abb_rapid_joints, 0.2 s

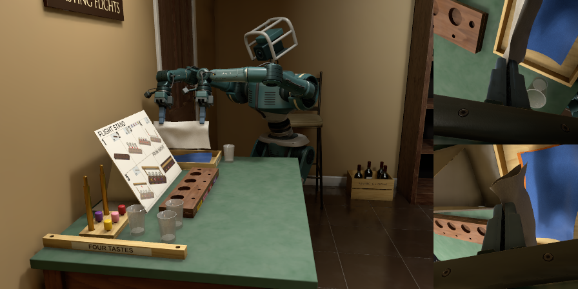R joints 108 16 -110 48 -63 67 -99, 681 -116 196, 33 26 -91, -73 -54 -42, 2. L joints 110 5 -101 70 87 -92 10, 569 31 197, 33 24 -91, -72 -56 -41, 2. Torso joints 363. Base. Camera 1617 1197 488, -68 -70 -25, -71 70 -3
T_ROB_R: MoveAbsJ [107.8,16.2,-110.0,47.8,-63.4,66.5,-98.9], vmax, fine, tool0;
T_ROB_R: g_MoveTo 1.9;
T_ROB_L: MoveAbsJ [109.6,5.1,-101.3,69.6,87.4,-91.9,9.9], vmax, fine, tool0;
T_ROB_L: g_MoveTo 1.8;
Set_torso [362.6];
Set_base [0.0,0.0,0.0];

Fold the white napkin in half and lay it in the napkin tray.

T_ROB_R: MoveAbsJ [105.6,14.1,-109.2,43.9,-64.0,62.5,-98.8], vmax, fine, tool0;
T_ROB_R: g_MoveTo 0.8;
T_ROB_L: MoveAbsJ [108.8,4.9,-103.2,67.7,83.3,-89.7,7.1], vmax, fine, tool0;
T_ROB_L: g_MoveTo 0.5;
Set_base [0.0,0.1,0.0];
